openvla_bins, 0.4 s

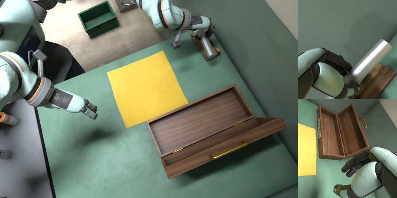R -167 29 536, 9 32 94, 93 31 -20, 26, tips 12 20 104, 18 58 105, 3 59 105. L 192 -223 717, 32 23 92, -91 34 24, 18, tips 13 -23 104, 20 -54 105, 5 -54 105. Base. Camera 700, -10 -33 -94

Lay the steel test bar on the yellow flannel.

121 115 150 130 138 153 83 128 128 128 128 128 128 128 128 128 100 143 127 137 136 182 11 128 128 128 128 128 128 128 128 128 128 128 128
